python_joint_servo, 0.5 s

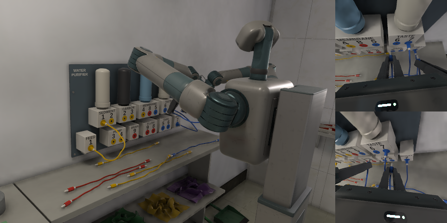R joints 118 66 -117 133 -109 52 -95, 572 -256 219, 53 31 -79, -6 -92 -39, 13. L joints 108 -1 -100 101 -104 79 -71, 593 -150 226, 50 -6 -87, 4 -99 10, 14. Torso joints 726. Camera -341 969 590, 63 -74 -25, -75 -66 6
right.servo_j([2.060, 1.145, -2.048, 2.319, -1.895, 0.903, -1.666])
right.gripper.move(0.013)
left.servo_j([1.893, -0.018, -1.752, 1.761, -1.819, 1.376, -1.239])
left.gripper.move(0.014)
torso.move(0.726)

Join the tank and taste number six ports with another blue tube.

right.servo_j([1.814, 1.034, -2.072, 2.210, -2.161, 0.748, -1.568])
right.gripper.move(0.000)
left.servo_j([1.870, -0.064, -1.752, 1.663, -1.835, 1.335, -1.327])
left.gripper.move(0.000)
